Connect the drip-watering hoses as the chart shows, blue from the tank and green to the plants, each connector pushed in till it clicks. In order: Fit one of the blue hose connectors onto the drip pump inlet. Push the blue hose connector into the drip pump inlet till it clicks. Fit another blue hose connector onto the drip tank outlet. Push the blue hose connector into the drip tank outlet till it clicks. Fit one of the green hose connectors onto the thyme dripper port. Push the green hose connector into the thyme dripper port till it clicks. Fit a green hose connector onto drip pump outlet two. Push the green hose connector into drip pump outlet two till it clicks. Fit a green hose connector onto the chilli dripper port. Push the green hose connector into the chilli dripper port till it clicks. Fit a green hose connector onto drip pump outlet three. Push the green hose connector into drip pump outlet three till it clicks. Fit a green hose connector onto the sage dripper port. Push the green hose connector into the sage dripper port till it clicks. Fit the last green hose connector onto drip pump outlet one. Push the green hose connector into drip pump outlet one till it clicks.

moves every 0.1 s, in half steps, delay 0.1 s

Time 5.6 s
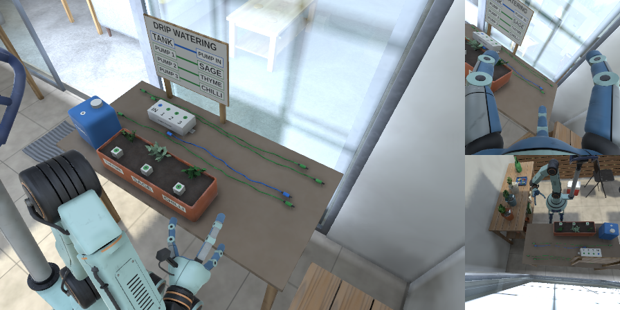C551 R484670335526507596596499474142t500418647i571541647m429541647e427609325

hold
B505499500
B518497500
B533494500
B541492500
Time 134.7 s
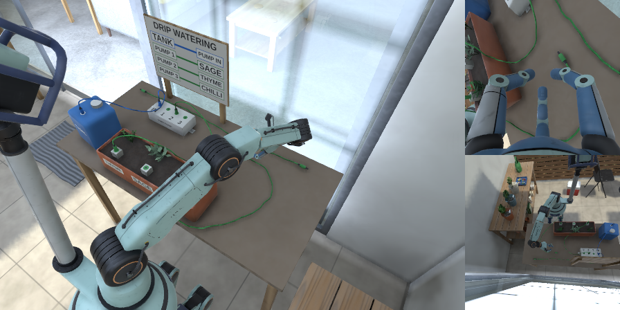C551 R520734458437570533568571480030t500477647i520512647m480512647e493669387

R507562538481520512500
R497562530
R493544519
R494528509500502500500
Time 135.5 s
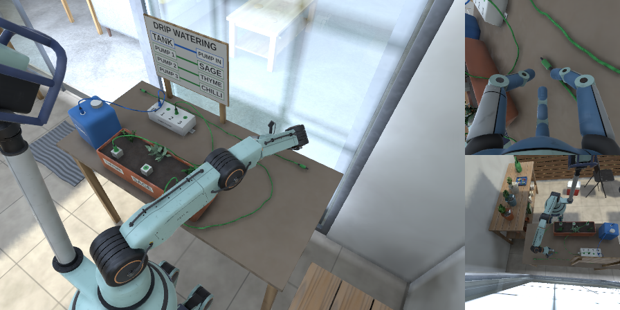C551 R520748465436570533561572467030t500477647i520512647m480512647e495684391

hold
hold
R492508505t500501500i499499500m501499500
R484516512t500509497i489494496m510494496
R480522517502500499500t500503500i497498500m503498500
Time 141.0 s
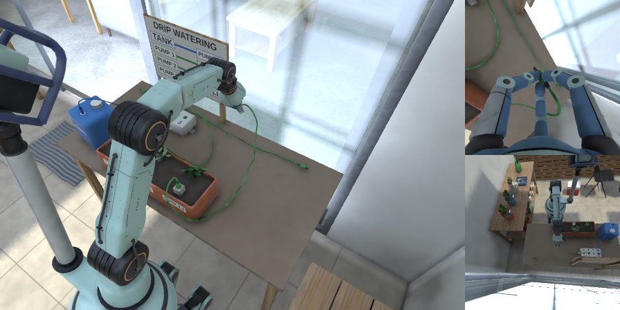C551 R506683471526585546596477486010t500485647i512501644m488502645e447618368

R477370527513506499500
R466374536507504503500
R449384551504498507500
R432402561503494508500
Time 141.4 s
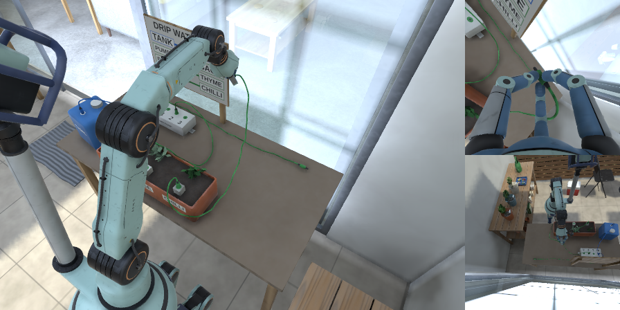C551 R498655479526582551596480483010t500485647i512501644m488502645e445618369

R414424573503492508500
R402456573503492508500
R393502570503490508500
R390542562500488507500
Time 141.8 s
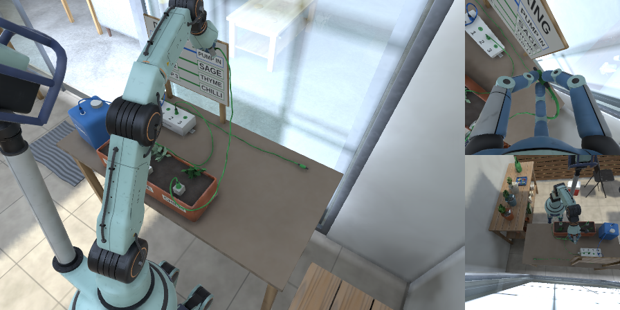C551 R477645494518582554598486488010t500485647i512501644m488502645e443625383

R394568550494490509500
R402586540489492509500
R415606523485494510500
R430616506481498512500
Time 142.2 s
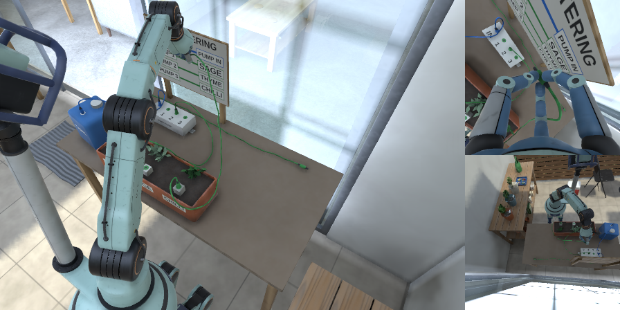C551 R457661502511586549599491494010t500485647i512501644m488502645e439628388

R441624492480500510500
R451626486480498506500
R458628482485492498500
R464622485490484488500
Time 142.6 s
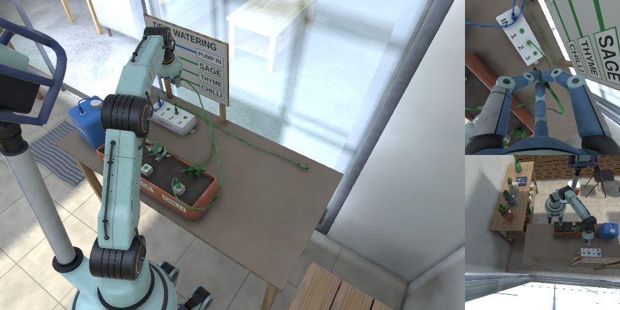C551 R444692500506593535600494498010t500485647i512501644m488502645e435630391

R474600488493472474500
R481578493493460459500
R485558498496454453500
R488550500496452453500
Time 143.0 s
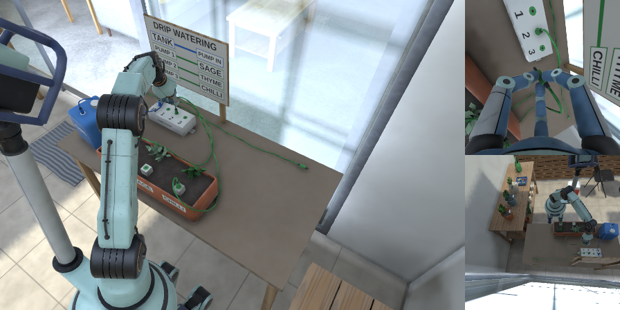C551 R440709498520592534594472521010t500485647i512501644m488502645e432631393

R492548503498450452500
R496550505500450455500
R497550507502448458500
R500550507504448462500
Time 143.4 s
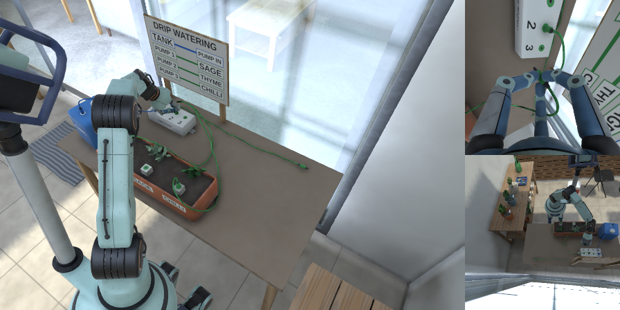C551 R439721500536581547559441555010t500485647i512501644m488502645e427632394

R503548508505452471500
R503542508504458481500
R504536507503468489500
R503528505500478493500
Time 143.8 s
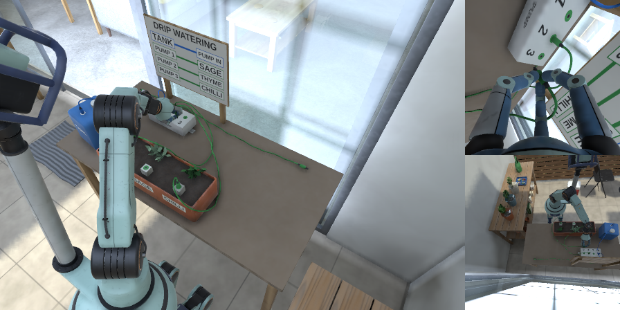C551 R439730502533573559531432567010t500485647i512501644m488502645e428633395

R502514503501488497500
hold
hold
hold
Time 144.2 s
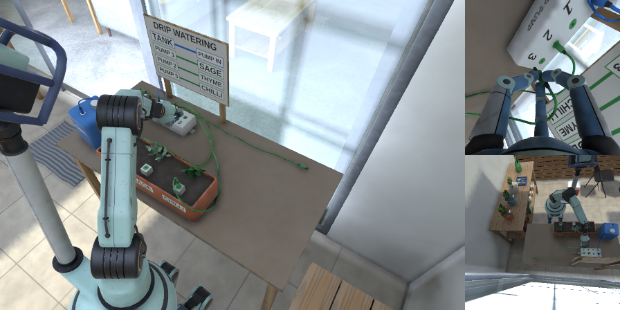C551 R439733502530573562524431569010t500485647i512501644m488502645e429634396

R500500500
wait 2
R503504508
R508508516
R512510523
R515510528
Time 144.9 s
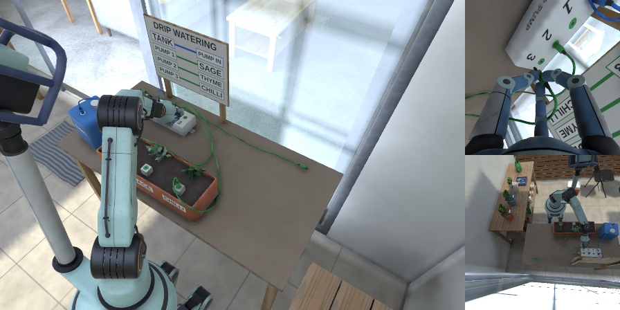C551 R440734505530573562524432569010t500485647i512501644m488502645e430636398

R515510531
R515508531
R514506526
R512502523
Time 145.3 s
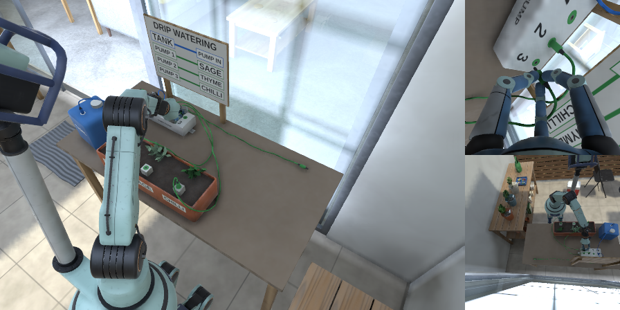C551 R444736511530573562525432569010t500485647i512501644m488502645e431641403

R508500516
R505500511
R501500506
hold
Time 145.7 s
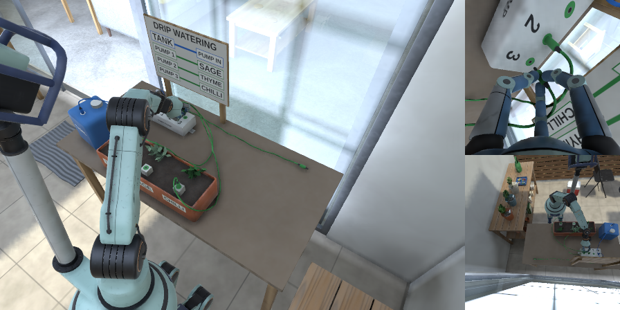C551 R445736514530573562524432569010t500485647i512501644m488502645e431643404

R500500500
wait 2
R499504498499498498500
R496508498496496498500
R494512499494496499500
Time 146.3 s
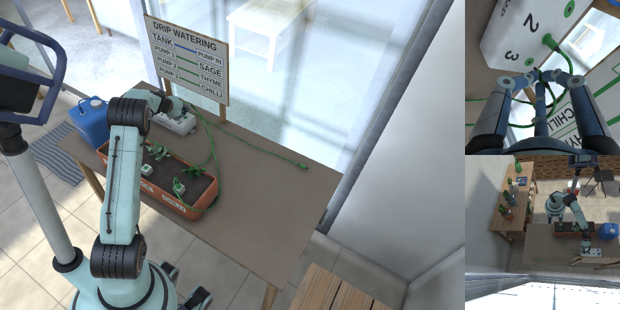C551 R445736515530573562524432569010t500485647i512501644m488502645e431643404

R497516499494498499500
R500514500
R501508502
R501506502
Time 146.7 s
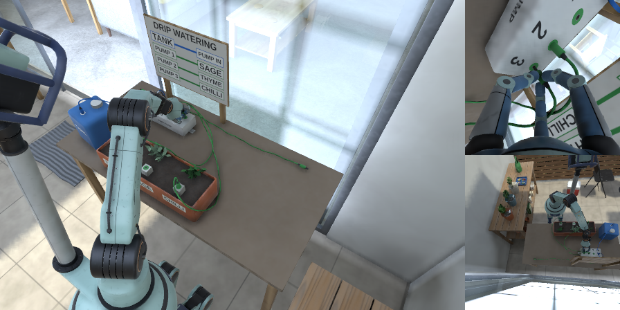C551 R445739514529574560522434572010t500485647i512501644m488502645e431644405

R503506501
R502508499
R500508500
hold
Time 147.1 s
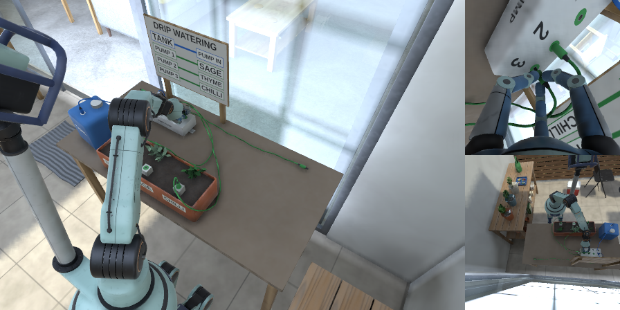C551 R445741514529574560522434572010t500485647i512501644m488502645e431645406

R500506500
hold
hold
R500510500
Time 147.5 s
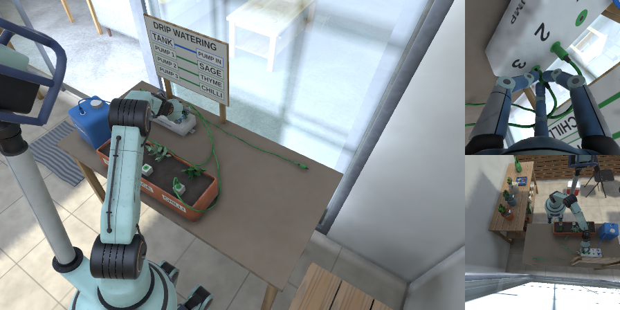C551 R445741514530574560522433571010t500485647i511501644m488503645e431645406

R500512500
R500512500
R500512500
hold
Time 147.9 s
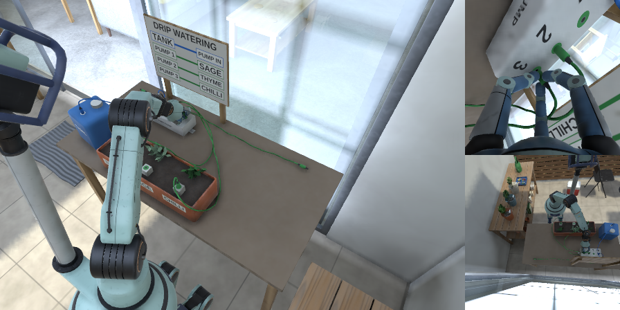C551 R445742514530574560522433571010t500485647i511502644m488503645e431646406

hold
hold
R501506502t500499500i491498496m509498496
R501502502t500499500i499500500m501500500
R500502500t500498500i502501500m498501500
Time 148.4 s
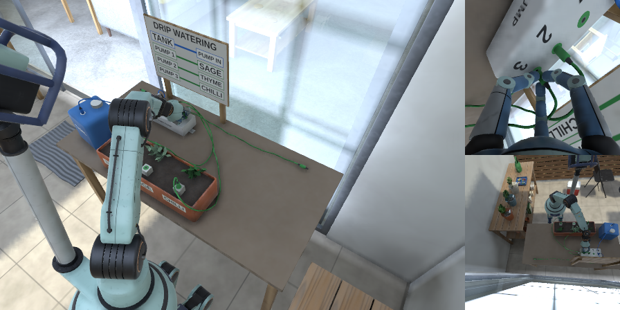C551 R445742514530574560522433571010t500485647i512502644m487503645e431646406

R500500500t500496500i503502500m497502500
R500494500496504505500t500495500i504502500m497502500
R500490500494506509500i503502500m498502500
R502488499492508510500i501501500
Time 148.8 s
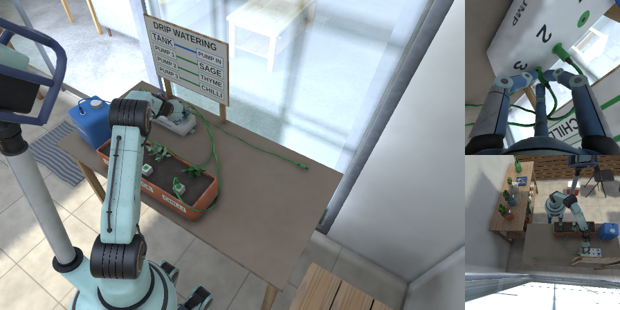C551 R445742514529575559524435572017t500481647i514503644m484505645e431646406

R502488499492508510500
R500488500493508511500i500502501m500501500
R500488500493508511500i501504502m500503501
Ri501504502
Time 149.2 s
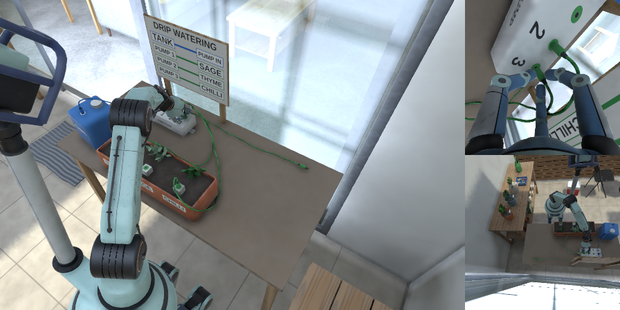C551 R445739514526581553533441574020t500479647i516505644m483506646e432645406

R500498500i501504501
R500500500498500501500m499502500
hold
hold
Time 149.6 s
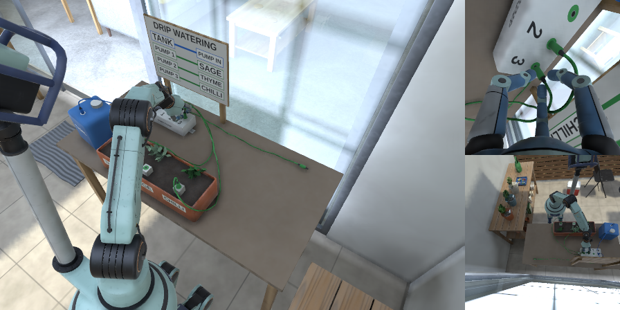C551 R445738514525583550536444575023t500479647i517509646m483509646e432646406

Rt500501499
hold
Rm500501501
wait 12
R503500498
R505500497
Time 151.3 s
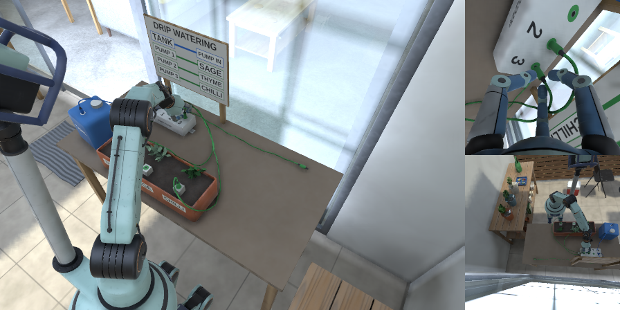C551 R445738514525583550536444575023t500480646i517509646m483510647e432646406

hold
R502500499
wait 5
Ri492495500m509495500
hold
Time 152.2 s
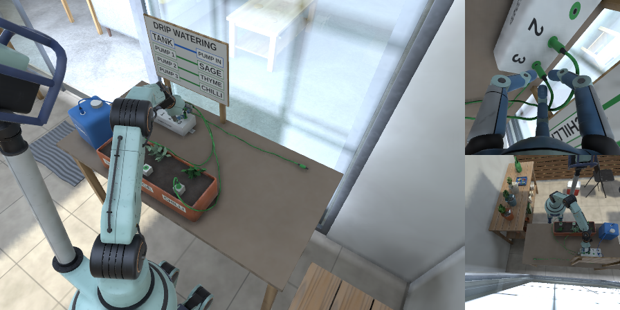C551 R445738513525583550536444575023t500480646i517510646m483510647e432645406

Ri492495500m509495499
Ri495497500m505497499
Ri493497499m504498499
Ri490495498m506496498
Ri489495498m509495497
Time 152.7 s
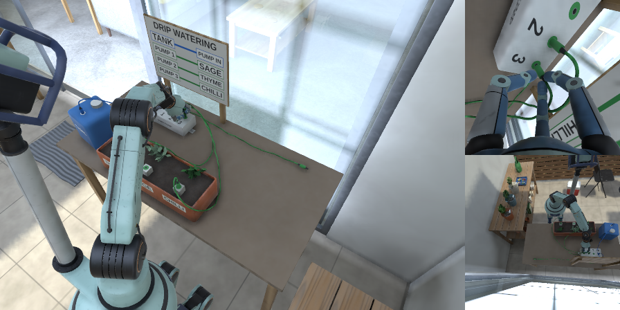C551 R445738513525583550536444575012t500481646i510505648m490505648e432645406

Ri487495495m512495495
Ri487495493m514495493
Ri488497493m517495491
Ri490499494m517497490
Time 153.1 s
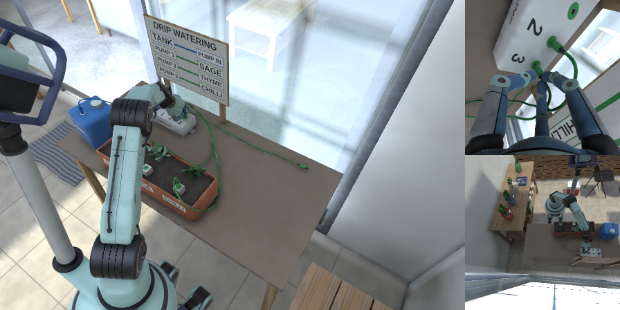C551 R445738513525583550536444575010t500481646i508503649m490504649e432645406

hold
hold
R500506500
R497508499
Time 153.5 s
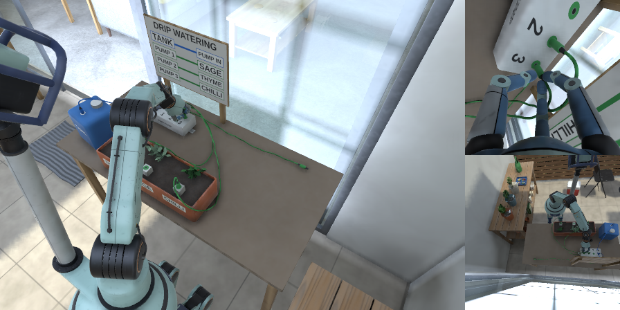C551 R445738513525583550536444575010t500481646i509504648m492504647e432645406

R496512500
R496516500
R497518499i497500499m502499500
R500522500i494499498
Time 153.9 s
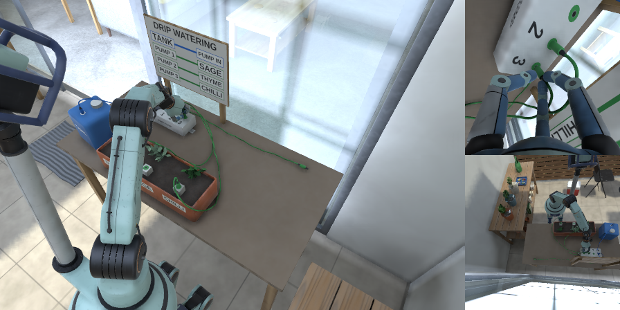C551 R445739513525582551536443574011t500481646i510505648m492506647e432646406

R500524500i491497496m503497499
R500518500i489495494m506495497
R499520498i487491492m509493495
R500522500i486488491m512490493
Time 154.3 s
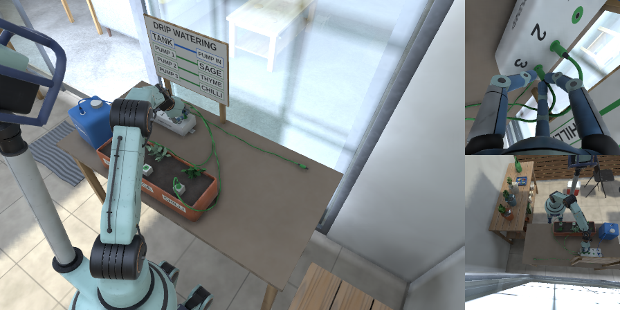C551 R445740513525582551536443574012t500481646i508507647m490506648e432646407

R500524500
R500526500
hold
Ri498497499m506498498
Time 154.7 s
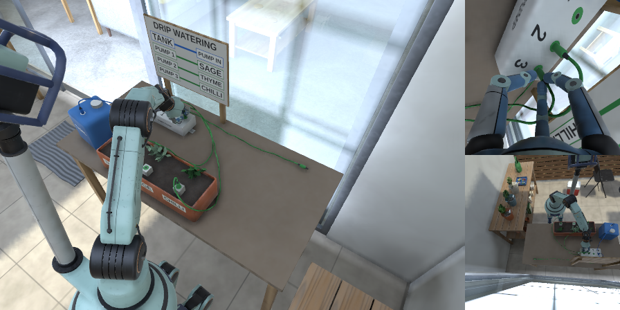C551 R444740513525582552536443574011t500481646i508506647m490505648e432646407

Ri497495499m509497497
Ri496493499m511496496
Ri492490497m513493494
Ri489487495m514490493
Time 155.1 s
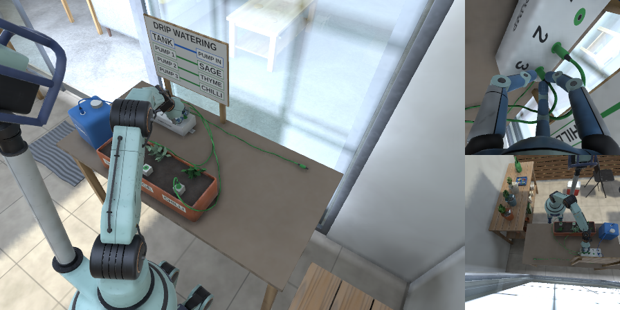C551 R444741513525582551536443574013t500481646i510507649m491507648e432646407

Ri487486492m514489492
hold
R500522500
R501524497
R501528497i496499497m502499498
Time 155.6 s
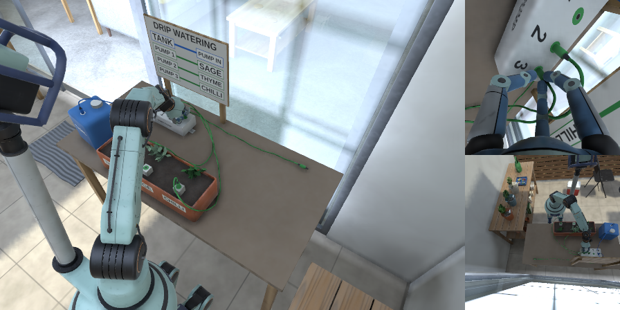C551 R444741513525582552536443574010t500481646i510505649m491505648e432646407

Ri495499496m503499497
Rm505498496
Ri491493493m507493494
Ri489489493m509489494
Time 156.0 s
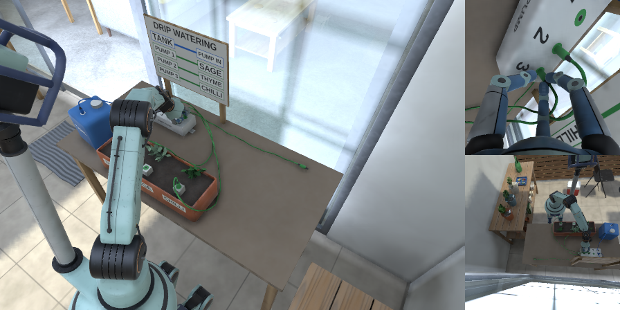C551 R444742513525582552536443574014t500481646i510509647m491508647e432647407

Ri489490494m510490495
R501514502i496495499m504496499
R502508503t500499500i501502501m499501501
R502504503t500497500i503503500m497503500
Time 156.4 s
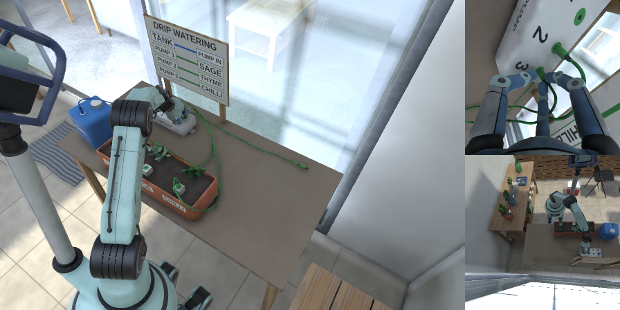C551 R444741513525582551536443574013t500480646i510507647m490507647e432647407

R502498503t500495500i504504500m496504500
R501494502i510506500m489506500
R501490497t500499500i510504500m490505500
R494484487i506501500m493502500
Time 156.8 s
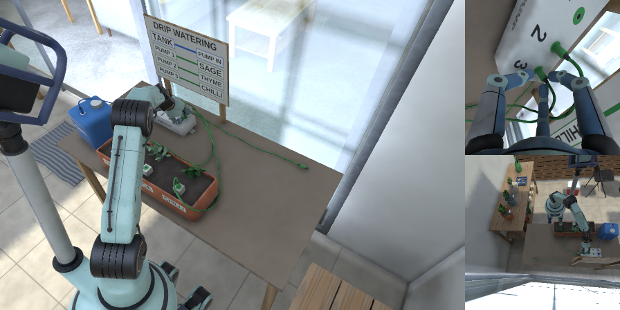C551 R445741513525583550536444575026t500476646i516512647m484511647e432647407

R488478477
R483466461m500499500
R479452447
R485432439497496495500
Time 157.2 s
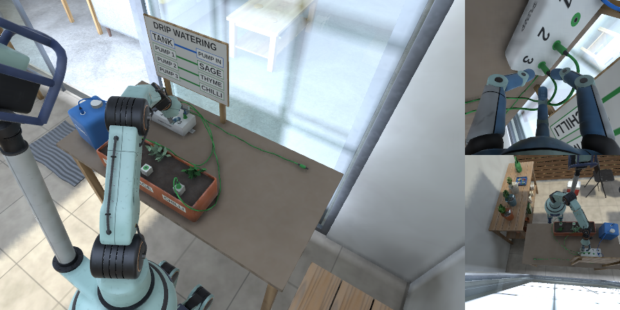C551 R441733505525583551536444574031t500477646i520512647m480512647e431637399

R496418437493492488500
R516422447483484477500
R533436465476474465500
R546450476469470463500
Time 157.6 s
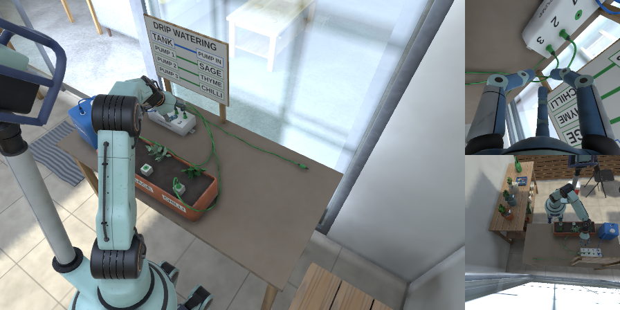C551 R443718494531583547521446581030t500477646i520512647m480512647e431628389

R554460480467472462500
R564470481465472463500
R571476481462470465500
R577484480461470468500
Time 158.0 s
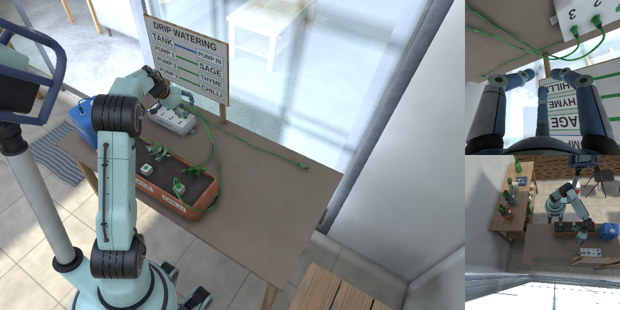C551 R458709489546582533485471594030t500477646i520512647m480512647e432627388

R580490481460472471500
R589494477457472473500
R594500477456474475500
R602508474454474479500
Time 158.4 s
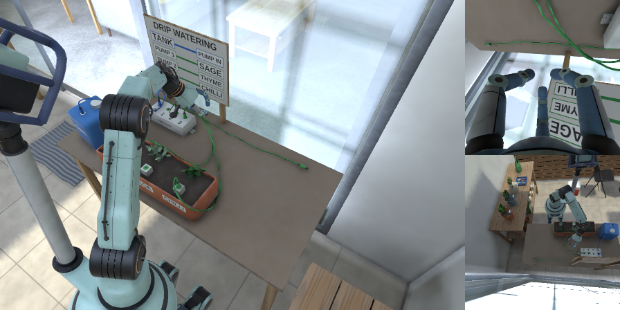C551 R478708484557580518462506592030t500477646i520512647m480512647e437630391

R612514472453474482500
R618522471453476485500
R626528468452476488500
R625534466454478491500
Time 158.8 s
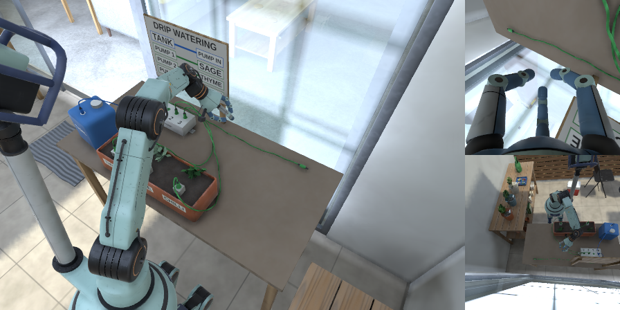C551 R504712477564577501448542574030t500477646i520512647m480512647e445637396

R627540465458480493500
R627548465459482495500
R624552465461482498500
R622558466462484500500
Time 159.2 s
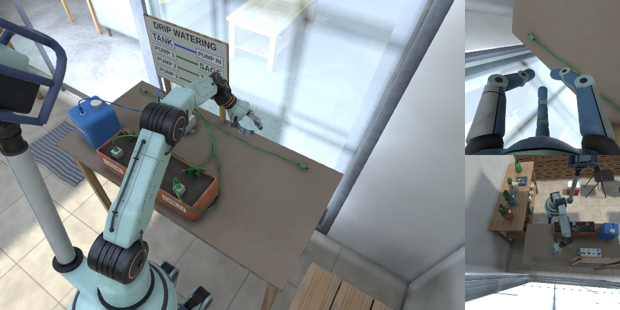C551 R528721469566574488441562552030t500477646i520512647m480512647e454645400

R616560467467486500500
R610568469469486500500
R602572471475488502500
R581570475484494501500
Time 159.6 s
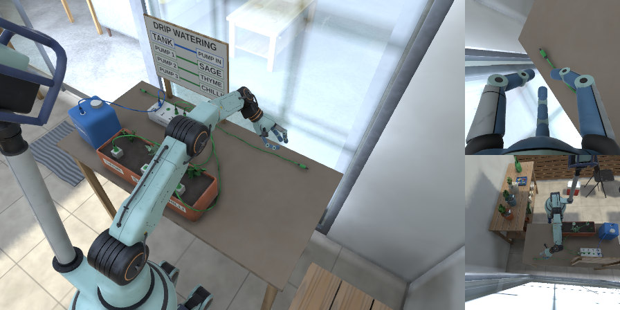C551 R554734462567571476436571529030t500477646i520512647m480512647e468663405

R558562483
R536548489
R520532494
R508516497
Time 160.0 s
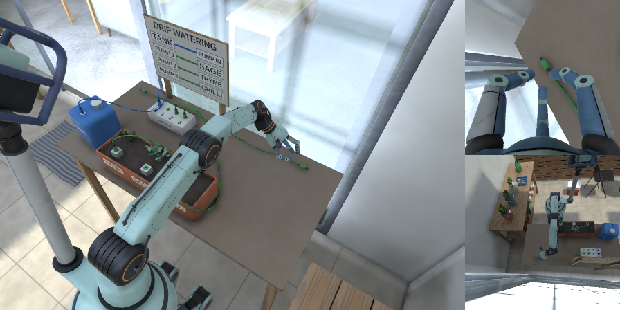C551 R565747458567569474435572524030t500477646i520512647m480512647e476679406

R502506499
R500502500
hold
hold
R508506497t500503500i498498499m502498500
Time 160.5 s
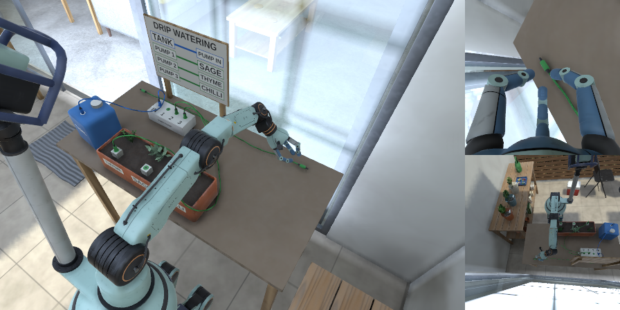C551 R566748458567569474435572525030t500477646i520512647m480512647e477679406

R516512495t500506498i490494496m509495497
R522518493t500502500i498498500m502499500
R525520494t500509496i487493494m512493494
R525524494t500499501i503502501m497501501
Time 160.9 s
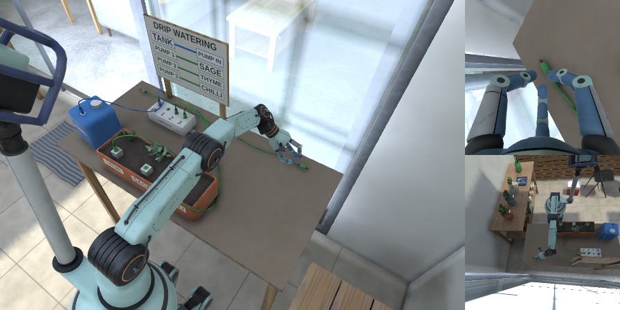C551 R569750457567569474435572525019t500481645i515508645m485509645e478682406

R524524492i503502501
R521524492
R519524493
R514524496
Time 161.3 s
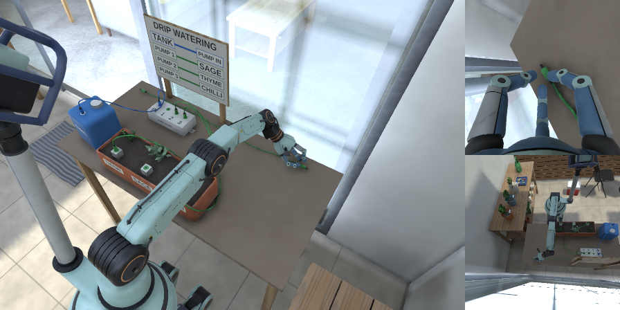C551 R574756455567569474435572525023t500480646i516510646m483509646e482691405

R509520499
R504514500
R502510499
Ri501501501
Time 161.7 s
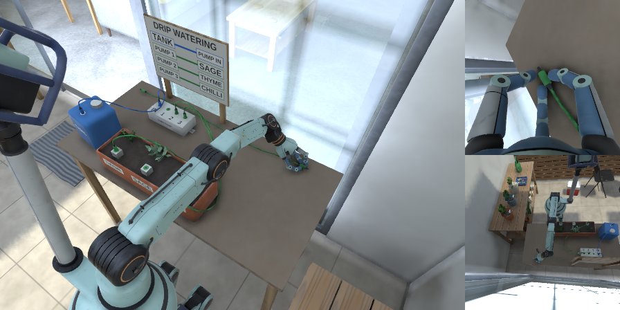C551 R576759455567569474435572525023t500480646i517509646m483509646e482695405

Rm500502501
R502506499
Ri501503502m499503502
Rt500505501i491497501m509496501
Ri485493494m515493494
Rt500504500
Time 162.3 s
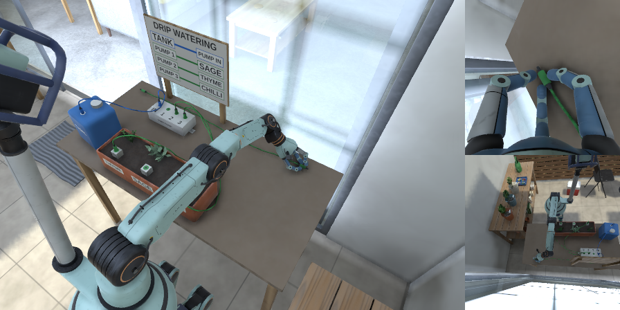C551 R576760455567569474435572525020t500481646i516507646m484508646e482695405

Ri490498495m510499495
Ri491501496m509502496
hold
hold
